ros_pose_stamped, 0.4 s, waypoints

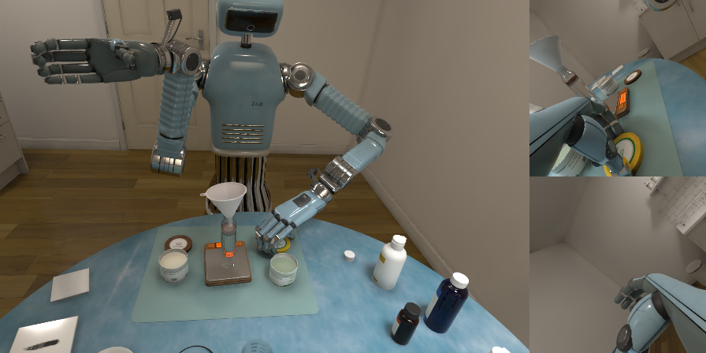R 575 -293 470, 99 16 4, 16 -99 2, 108, tips 16 23 126, 25 155 127, 7 155 127, -11 156 122, -28 156 103. L 529 81 17, 1 -2 -100, -42 91 -2, 70, tips 16 -44 128, 25 -131 127, 6 -131 128, -11 -127 122, -28 -130 106. Camera 1140 -59 572, -86 13 -50, 10 99 7
right_pose: {position: {x: 0.5748, y: -0.2926, z: 0.4701}, orientation: {x: -0.691, y: -0.064, z: -0.719, w: 0.049}}
right_gripper: {position: 0.1080}
right_thumb: {thumb_x: 0.0161, thumb_y: 0.0228, thumb_z: 0.1263}
right_index: {index_x: 0.0249, index_y: 0.1553, index_z: 0.1273}
right_middle: {middle_x: 0.0065, middle_y: 0.1551, middle_z: 0.1273}
right_ring: {ring_x: -0.0114, ring_y: 0.1558, ring_z: 0.1225}
right_little: {little_x: -0.0280, little_y: 0.1559, little_z: 0.1030}
left_pose: {position: {x: 0.5292, y: 0.0814, z: 0.0169}, orientation: {x: -0.213, y: 0.977, z: -0.012, w: 0.003}}
left_gripper: {position: 0.0701}
left_thumb: {thumb_x: 0.0163, thumb_y: -0.0442, thumb_z: 0.1280}
left_index: {index_x: 0.0250, index_y: -0.1305, index_z: 0.1274}
left_middle: {middle_x: 0.0064, middle_y: -0.1311, middle_z: 0.1275}
left_ring: {ring_x: -0.0112, ring_y: -0.1272, ring_z: 0.1224}
left_little: {little_x: -0.0276, little_y: -0.1302, little_z: 0.1061}

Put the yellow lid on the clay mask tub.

right_pose: {position: {x: 0.5756, y: -0.2928, z: 0.4700}, orientation: {x: -0.691, y: -0.064, z: -0.719, w: 0.049}}
left_pose: {position: {x: 0.5296, y: 0.0812, z: 0.0206}, orientation: {x: -0.213, y: 0.977, z: -0.015, w: 0.004}}
left_gripper: {position: 0.0541}
left_thumb: {thumb_x: 0.0162, thumb_y: -0.0482, thumb_z: 0.1286}
left_index: {index_x: 0.0249, index_y: -0.1293, index_z: 0.1279}
left_middle: {middle_x: 0.0064, middle_y: -0.1302, middle_z: 0.1276}
left_ring: {ring_x: -0.0113, ring_y: -0.1273, ring_z: 0.1224}
left_little: {little_x: -0.0276, little_y: -0.1303, little_z: 0.1062}
